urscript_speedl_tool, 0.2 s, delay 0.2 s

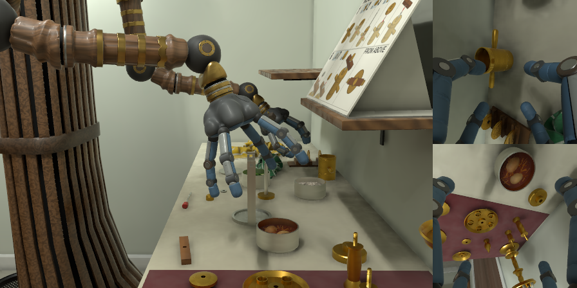R 78 234 833, 38 91 -18, 82 -42 -39, 195, tips 0 -110 179, 109 0 179, 0 109 179, -109 0 179. L 300 314 1496, 65 72 -25, -61 30 -73, 89, tips 0 54 179, 54 0 179, 0 -54 179, -54 0 179. Camera 1209, 0 19 98, 100 2 0

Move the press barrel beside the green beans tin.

speedl(in_tool([0.000, 0.000, 0.000, 0.00, 0.00, 0.00]), a=5) # right
rq_move(0) # right
set_thumb([0.000, 0.000, 0.000]) # right
set_index([0.000, 0.000, 0.000]) # right
set_middle([0.000, 0.000, 0.000]) # right
set_ring([0.000, 0.000, 0.000]) # right
speedl(in_tool([0.000, -0.004, 0.011, 0.00, 0.00, 0.00]), a=5) # left
rq_move(138) # left
set_thumb([0.000, 0.000, 0.000]) # left
set_index([0.000, 0.000, 0.000]) # left
set_middle([0.000, 0.000, 0.000]) # left
set_ring([0.000, 0.000, 0.000]) # left
